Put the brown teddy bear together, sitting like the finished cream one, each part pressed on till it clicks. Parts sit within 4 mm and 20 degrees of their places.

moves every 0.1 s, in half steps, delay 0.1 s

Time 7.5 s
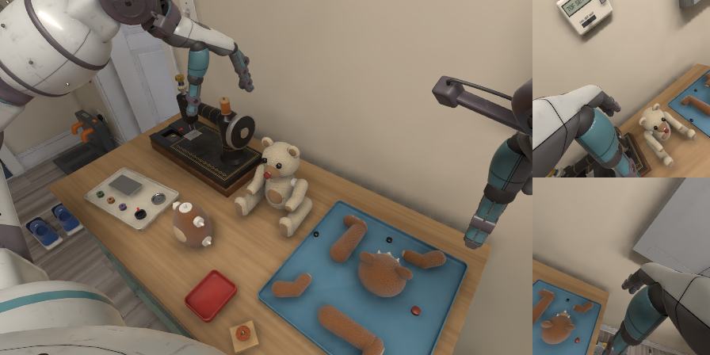C543 R574583320500600500575500566119t521486652i530630654m506630655e607558204 L471581402500600500425500434119t521514652i530370654m506370654e350578369

hold
B495500503
B483499511
B467497521
B454495529
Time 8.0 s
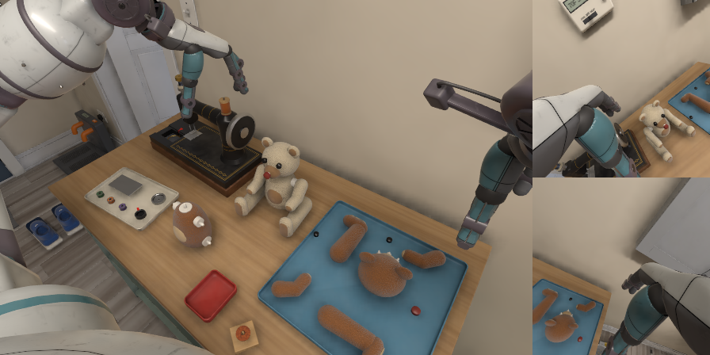C543 R568584321499600500573501568119t521486652i530630654m506630655e603558204 L462582399499600500427499432119t521514652i530370654m506370654e340577362

B446494533
B446494534
B453495530
B466496522
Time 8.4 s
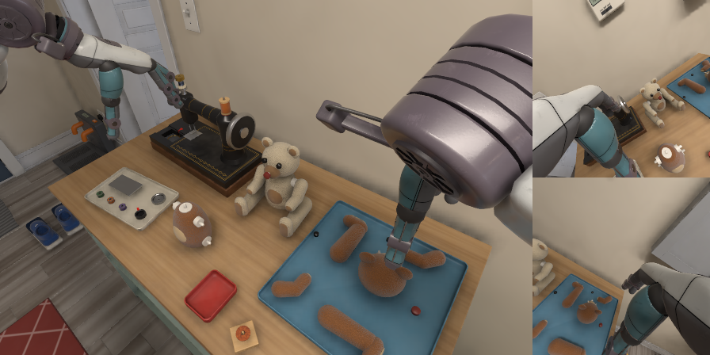C543 R543582314500600501567499574119t521486652i530630654m506630655e592558203 L431580384500600501433501425119t521514652i530370654m506370654e318578341

B482498511
hold
hold
hold
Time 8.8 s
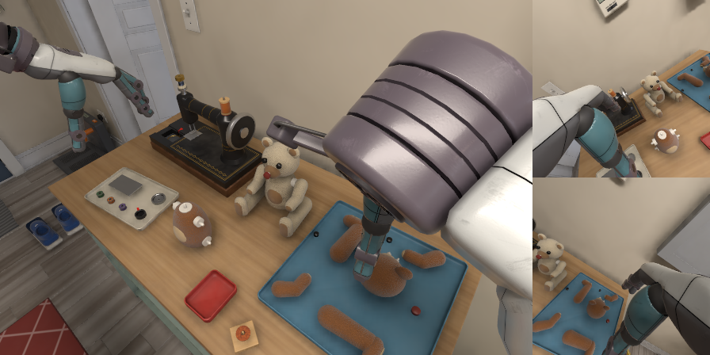C543 R537583313500600500565500576119t521486652i530630654m506630655e586558203 L423581379500600501436501424119t521514652i530370654m506370654e307578329

hold
hold
hold
hold
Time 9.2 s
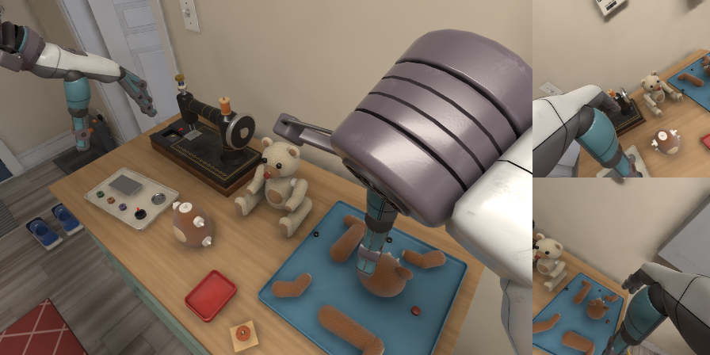C543 R536582313500600501565500576119t521486652i530630654m506630655e586558203 L422580379500600501436500424119t521514652i530370654m506370654e307578329

hold
hold
hold
E497499
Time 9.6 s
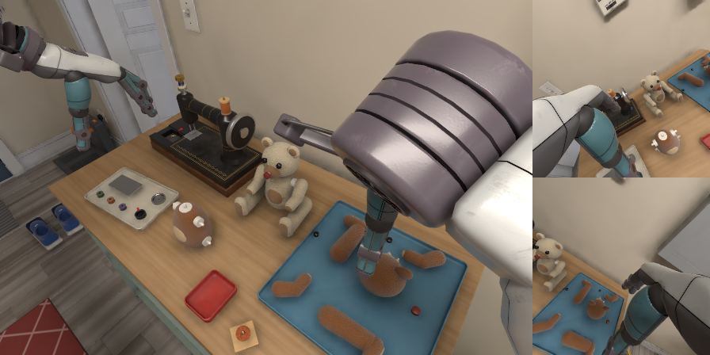C543 R537583313500600500565500576119t521486652i530630654m506630655e586558203 L423581379500600500436500424119t521514652i530370654m506370654e307578329

E479491
E451479
E424467
E414463
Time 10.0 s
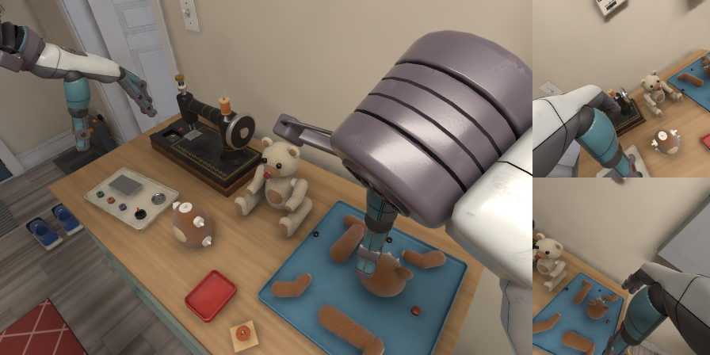C543 R537583313500600500565500576119t521486652i530630654m506630655e586558203 L423581379500600500436500424119t521514652i530370654m506370654e307578329

E426469
hold
hold
hold
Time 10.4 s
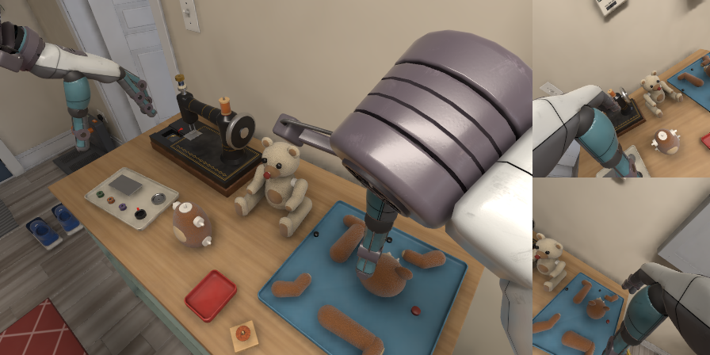C543 R537582313500600500565500576119t521486652i530630654m506630655e586558203 L423581379500600500436500424119t521514652i530370654m506370654e307578329

hold
hold
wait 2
R495524502500498500500t500502501i500498501m500497500 L507522497500498500500t500498501i500502501m500503500
R488554503t500506501i500494501m500494500 L516546493500494500500t500496501i500505501m500505500
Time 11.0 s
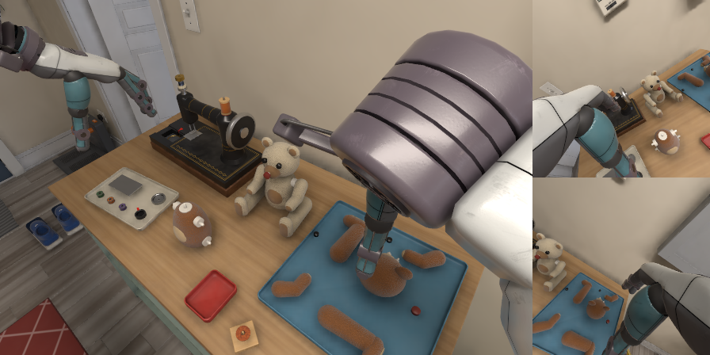C543 R537583313500600500565500576119t521486652i530630654m506630655e586558203 L423581379500600500436500424119t521514652i530370654m506370654e307578329

R483590505500496500500t500509501i500491501m500491500e510538507 L526576491500492500500i500504501m500505500
R479612507500496500500t500510501i500490500m500489500e511548510 L534596487500492500500t500495501i500505500m500505500
R475626507t500511500i500490500m500489500e510554517 L535608485500492500500t500494501i500502500m500501500
R472626506500496500500t500511500i500490500m500489500e510556517 L537606484500492500500t500484503i500509502m500504501
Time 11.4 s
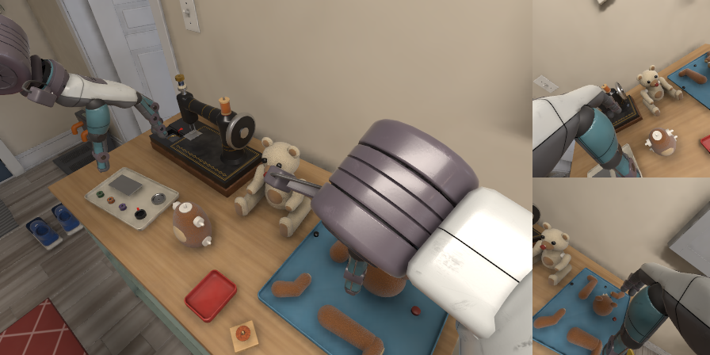C543 R532603315500600500563500578102t522497653i530618655m506619654e588569206 L429598376500600500440500420111t522508653i530377655m506376654e308586331

R472624506t500511500i500490500m500489500 L535608485499492498500t500499500i500501500m500502500
R474624505500496500500t500511500i500489500m500489500e505560522 L535608485499494498500t500493501i500506501m500504500
R476626506t500511500i500489500m500489500e503562523 L533610485499494498500t500507498i500496498m500500499
R478620505501498502500t500505500i500498500m500499500e502558519 L531604486500492500500i500497499
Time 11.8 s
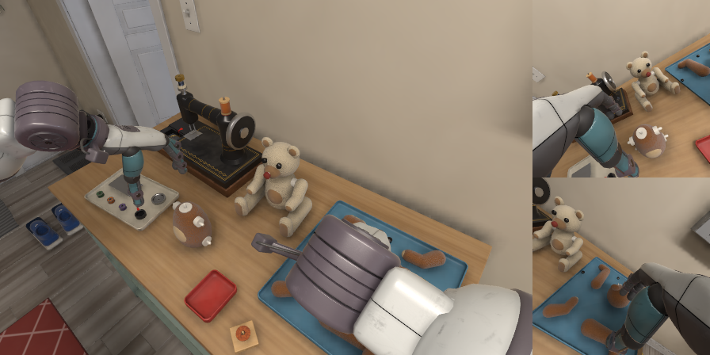C543 R528626316501600500561500579078t522509653i530607655m506607654e589578209 L435618374500600500444500417101t522501655i530381655m506379655e308587331

R484592503501498502500t501520498i500488499m500494499 L521580488m500499500
R491556500t500499500i500498500m500498500 L513550494i500499500
R495526498t499500500i500498500m500496500 L504526498
R498508501 L500508500
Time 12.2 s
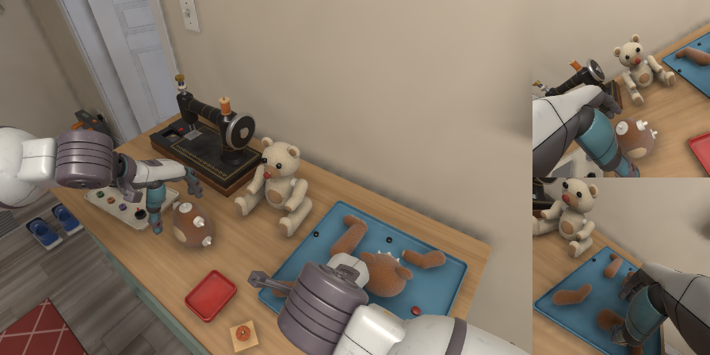C543 R524647317500600500560500580057t522521653i530597655m506600654e590589213 L440637371499600500447499415107t522506653i530378654m506378654e311581333

Rt500498500
hold
hold
hold
R500510500 L503516507
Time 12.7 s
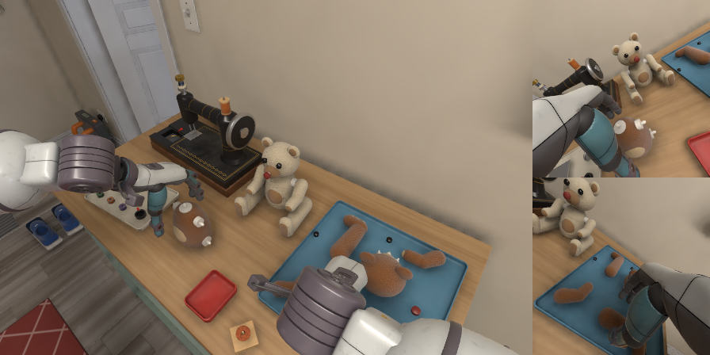C543 R524647317500600500560500580062t521517653i530599655m506599654e590589213 L440637371500600500447500415107t521506653i530378655m506378654e311581333

R502522499 L507536516
R502534499498498501500 L511552519
R502540499 L510558517
R502544499e500518500 L506564513
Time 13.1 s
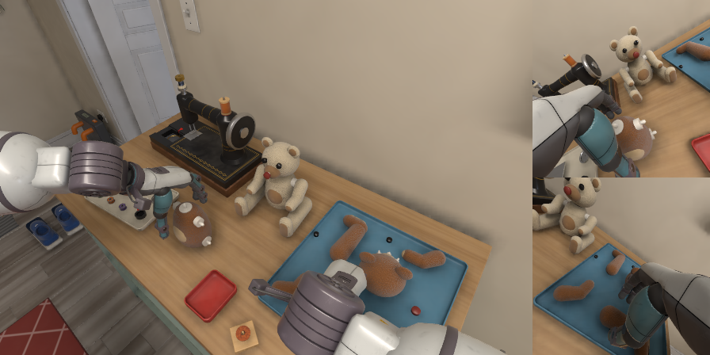C543 R524651317500600500560500580062t521517653i530599655m506599654e590592212 L441643374500600500447500415107t521506653i530378655m506378654e313577334

R502542499t500502500i500498500m500498500 L503562507t500497500i500502500m500502500
R500530500t500505500i500495500m500495500 L502546504t500494500i500505500m500505500
R500518500 L500528500i500505500m500505500
Rt500505500i500495500m500495500 L500512500t500496500i500505500m500505500
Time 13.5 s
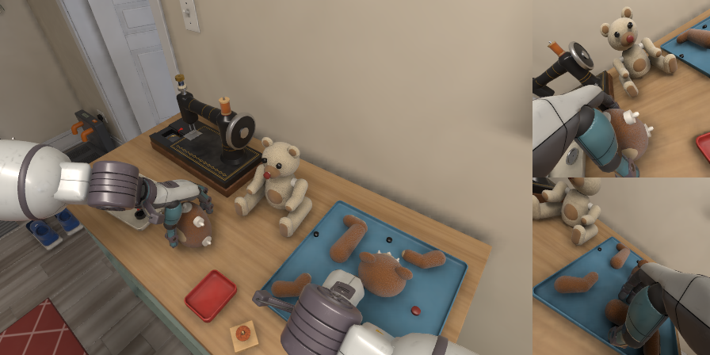C543 R525660317500600499559501580059t521518653i530597655m506598654e590596212 L442656376500600500447499415103t522503653i530381655m506380654e316575337

Rm500499500 Lt500491501i500505501
Rt501514498i500490498m500496499 Lt500499500i500501500m500501500
Rt500501500i500498500m500498500 Lt500493500i500504500m500502500
R500502500t500502500i500496500m500496500 Lt500480500i500513500m500507500
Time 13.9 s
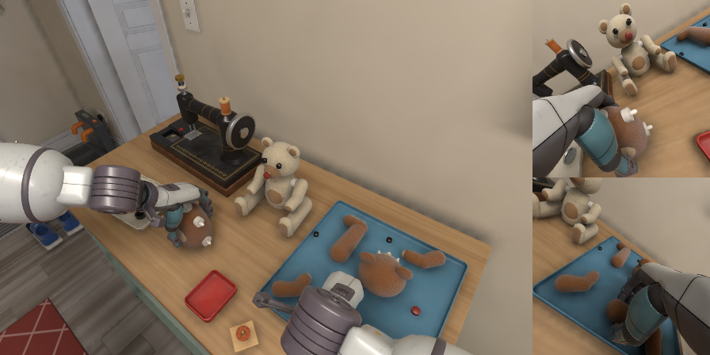C543 R525661317500600499559501580047t522525653i530591654m506593654e590597212 L443657376500600500447500415090t522496654i530386655m506385654e316575337

Rt499497501i500502501m500496501 Lt502459496i500526499m500515499
Rm500496500 Lt503450491i499534497m500518498
Rm500495500 Li499535497
Rt500504499i500497499m500499499 Lt504450490i499537496m500519498
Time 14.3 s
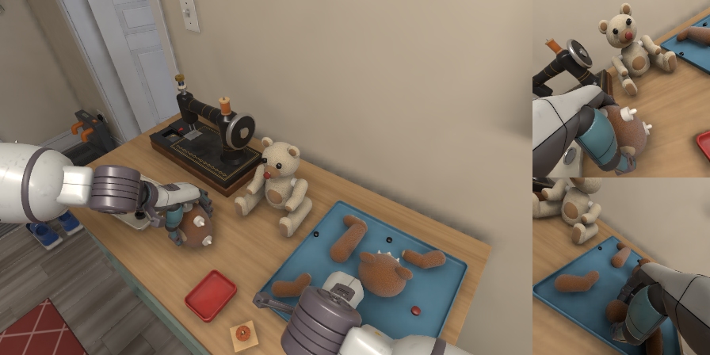C543 R525661317500600499559501580045t521524654i530591655m506588654e590597212 L443657376500600500447500415082t521491654i530388655m506389654e316575337

Rt502523495i500485497m500494498 Li499538496
Rt504540488i500474493m500488496 Lt504451489
Rt505547482i500469490m500483494
hold
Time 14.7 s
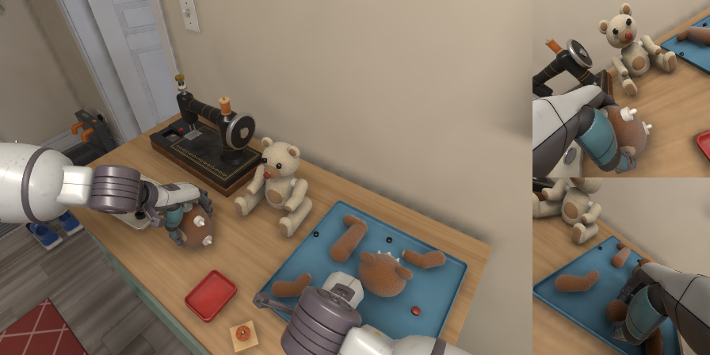C543 R525661317500600499559501580038t522529653i530587654m506587654e590597212 L443657376500600500447500415081t522491654i530388655m505389655e316575337

Rt505547482i499468489m501482494
hold
hold
R500484500t505547481 L498486496
R501462502 L499468492
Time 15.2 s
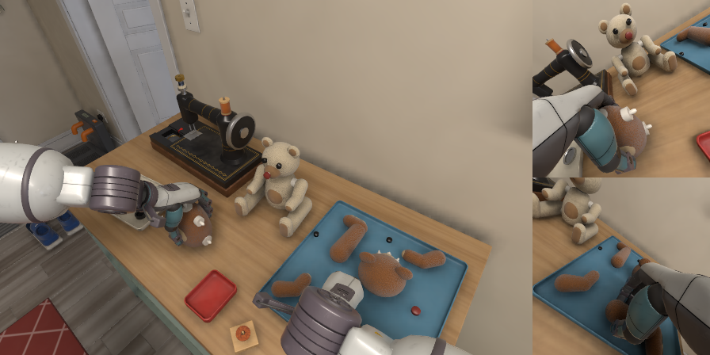C543 R525661317500600499559501580037t522529653i530587654m506586654e590596212 L442657376500600500447500415081t522491654i530388655m505390655e316576337

R504424509e500452500 L504438485
R510394517499504503500e497436503 L514418478500498500500
R518384527496514515500e495442504 L534416474500496496500
R525394537492526527500e495460509 L552428475498492490500
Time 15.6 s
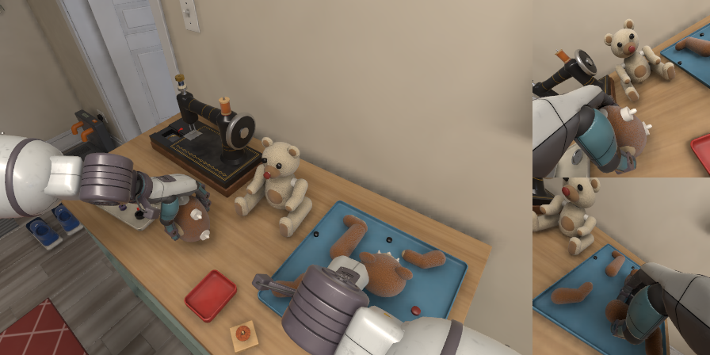C543 R525646318499600499560501580037t522529653i530587654m506587654e590588213 L444646373500600500447500415081t522491654i530389655m505390655e315573336

R528414544491532534500e491474519 L564448476497488484500
R527430547492534536500e493484518 L568464481496484480500
R525444546492534536500 L569476483497482477500
R522454545491532534500 L572482484496482476500
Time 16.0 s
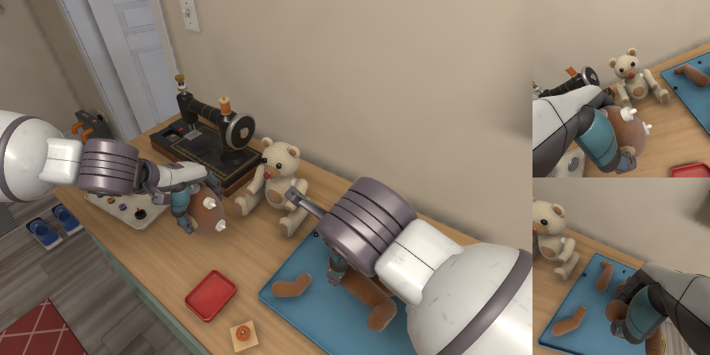C543 R530625328471596497574524562037t521529653i530587654m506587654e588582217 L459633368513599499457504410081t522491654i530389655m505390655e328555339

R520464546491532534500 L573488483496480476500
R518472545492534536500 L574494485495480474500
R513482545492534536500 L572498486497480473500
R511488545492534536500 L571502488497480473500
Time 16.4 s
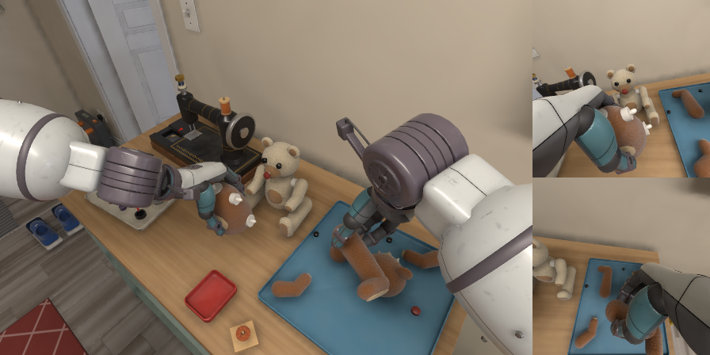C543 R533618336449586500577546544037t521529653i530587654m506587654e586583222 L473631364528596499469508405081t522491654i530389655m505390655e338549343

R502496545491534534500e491518528 L571506488496478471500
R495506544491534534500e490516526 L571510488495476469500
R477520547492530532500 L569512487496476467500
R464530547494524527500 L562510488496476467500
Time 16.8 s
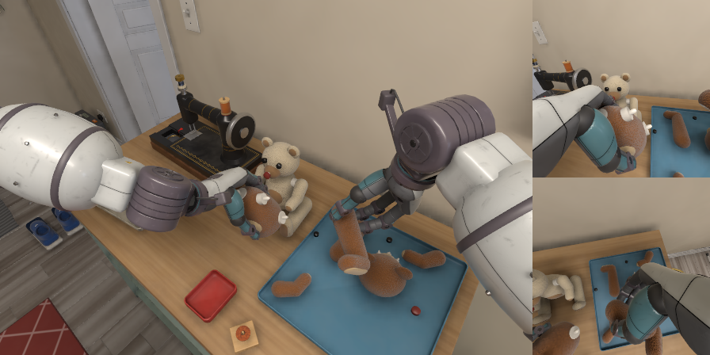C543 R532616348427568511569570519037t521529653i530587654m506587654e583588230 L492632361550587503489509401081t522491654i530389655m505390655e357548352

R459538531498514514500 L538512492496480476500
R464526518500506504500 L514504498497488484500
R478514505 L502498499
Lt503450490m502517498
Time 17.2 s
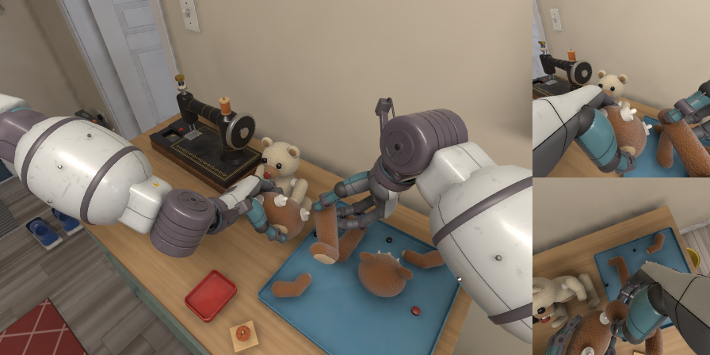C543 R525622354422561516563577511037t521529653i530587654m506587654e581593234 L499634360561579507502508400081t522491654i530389655m505390655e363551355

hold
R502500499
hold
hold
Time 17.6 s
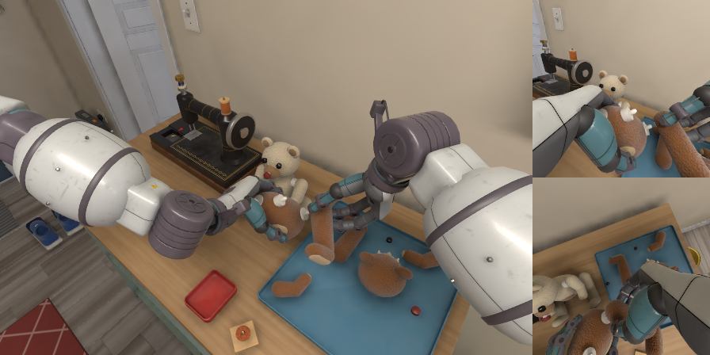C543 R524623354423561516563577511037t521529653i530587654m506587654e581593234 L499633360562578507502508400082t521491654i530389655m506390655e363552355

hold
R498498501 L499500498
hold
L500500500
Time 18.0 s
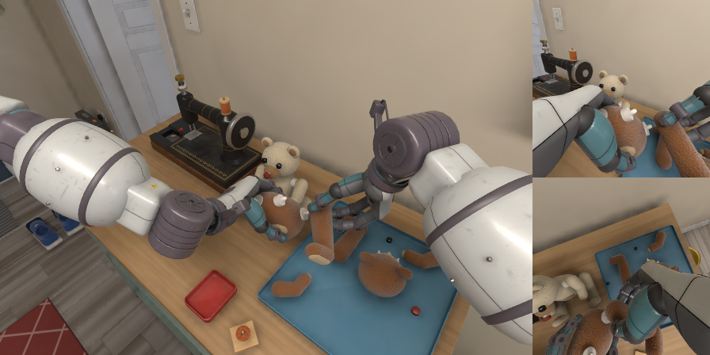C543 R524623354423561516563577511037t521529653i530587654m506587654e581593234 L499633360562578507502508400082t521491654i530389655m506390655e363552355

hold
hold
R496504502496502506500
R493506505493504510500
R490508507
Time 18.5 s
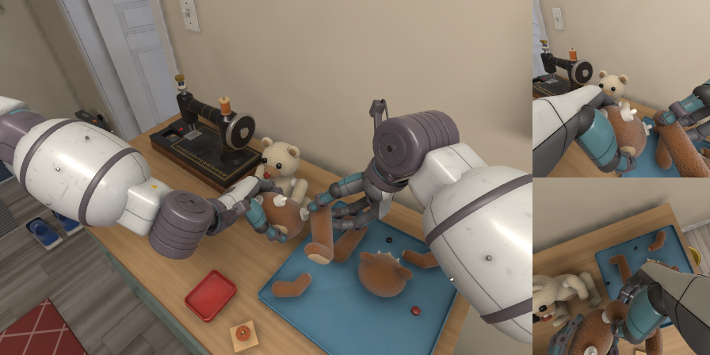C543 R523623355421559516561579509037t521529653i530587654m506587654e580594235 L499633360562578507502508400082t521491654i530389655m506390655e363552355

R489508505
R487510501
R487510501
R486510502
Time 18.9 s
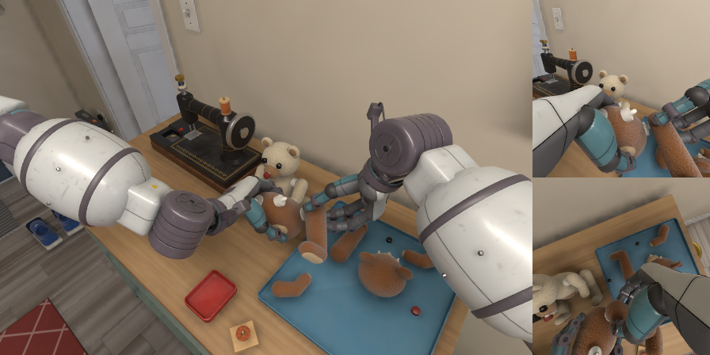C543 R521625355420558516560580508037t521529653i530587654m506587654e580595237 L499633360562578507502508400082t521491654i530389655m506390655e363552355

R484512503
R482512504
R478514505e495500509
R476516504498500501500
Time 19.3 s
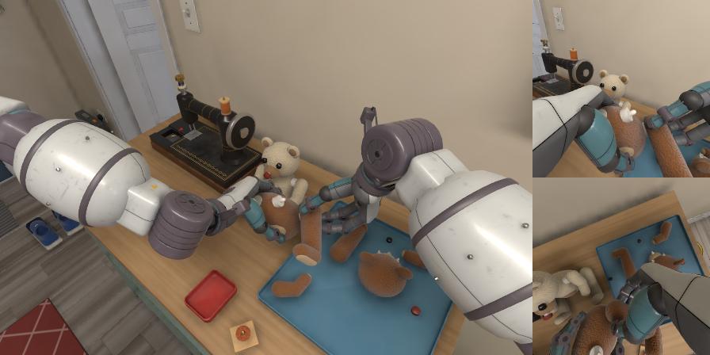C543 R518627356420558516560580508037t521529653i530587654m506587654e579596237 L499634361562578508503508400081t518490653i529388655m505389655e363552355

R474518505 Lt510451490m502519497
R472520506 Lt509450490i500536496m501519498
R474516505 L508492494501502497500
R487506501
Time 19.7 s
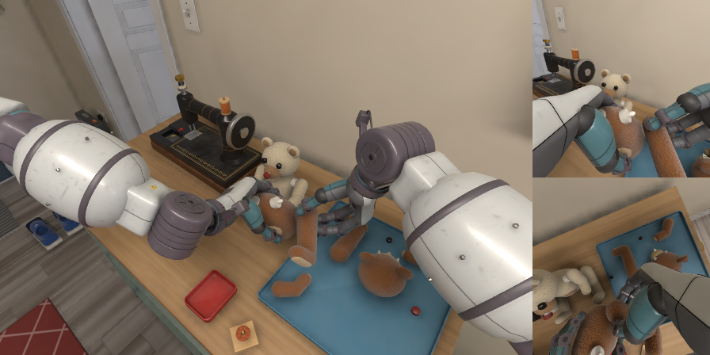C543 R517629357420558517560580507037t520529653i530587654m506587654e579597238 L498635361562578508504507400081t513490653i529388655m504387654e363552355

R502494499
R510488498
R512488497
R512490497 Lt506450489
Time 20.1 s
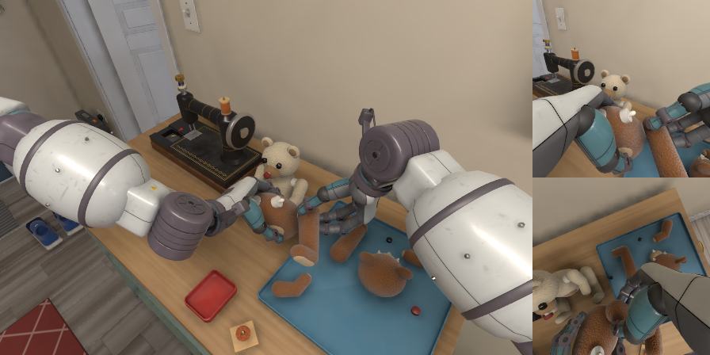C543 R518627356420558516559580507037t520529653i530587654m506587654e579596237 L499634360562578508504508400082t517490653i529388655m505388655e363552355

R508492499
R506494499 L500500500
Rt506547481m500483494
Lt502449489
